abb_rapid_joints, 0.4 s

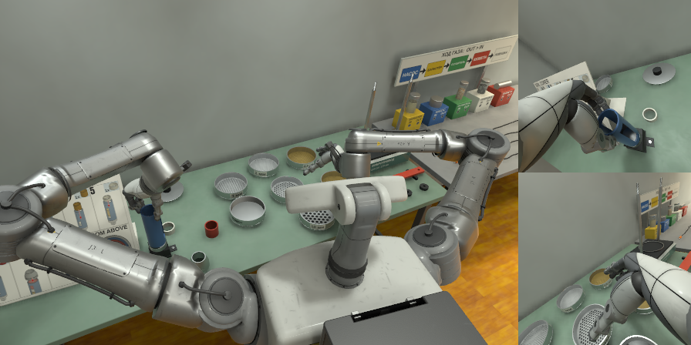R joints 77 73 -65 130 -140 75 -35, 617 -180 942, 55 53 -64, 70 -72 0, 104, tips 9 -10 133, 25 112 135, 7 113 135, -11 113 131. L joints 117 90 -108 124 -105 84 -81, 505 364 949, 0 0 -100, -71 -70 0, 48, tips 13 -16 134, 26 -81 135, 7 -80 135, -11 -47 60. Torso joints 565. Base. Camera -304 260 1711, 75 -20 -63, -26 -97 1
T_ROB_R: MoveAbsJ [76.8,73.3,-65.1,129.6,-140.1,75.2,-34.6], vmax, fine, tool0;
T_ROB_R: g_MoveTo 103.7;
T_ROB_R: Set_thumb [8.8,-10.0,133.1];
T_ROB_R: Set_index [24.9,112.3,134.9];
T_ROB_R: Set_middle [6.5,112.7,135.3];
T_ROB_R: Set_ring [-11.4,113.1,131.3];
T_ROB_L: MoveAbsJ [117.1,90.0,-107.7,123.7,-105.4,83.7,-80.8], vmax, fine, tool0;
T_ROB_L: g_MoveTo 47.8;
T_ROB_L: Set_thumb [13.0,-16.4,133.8];
T_ROB_L: Set_index [25.7,-81.2,135.3];
T_ROB_L: Set_middle [7.2,-79.7,135.5];
T_ROB_L: Set_ring [-10.7,-46.9,60.2];
Set_torso [564.6];
Set_base [0.0,0.0,0.0];

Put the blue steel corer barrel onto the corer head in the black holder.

T_ROB_R: MoveAbsJ [76.9,73.3,-65.0,129.6,-140.0,75.2,-34.6], vmax, fine, tool0;
T_ROB_R: Set_thumb [8.8,-9.9,133.1];
T_ROB_R: Set_index [24.9,112.2,134.9];
T_ROB_R: Set_middle [6.5,112.7,135.4];
T_ROB_R: Set_ring [-11.4,113.1,131.4];
T_ROB_L: MoveAbsJ [115.5,76.6,-110.1,111.2,-91.4,102.2,-42.6], vmax, fine, tool0;
T_ROB_L: g_MoveTo 58.4;
T_ROB_L: Set_thumb [11.8,-11.5,133.8];
T_ROB_L: Set_index [25.7,-86.4,135.1];
T_ROB_L: Set_middle [7.2,-86.6,135.4];
T_ROB_L: Set_ring [-10.7,-44.9,64.7];
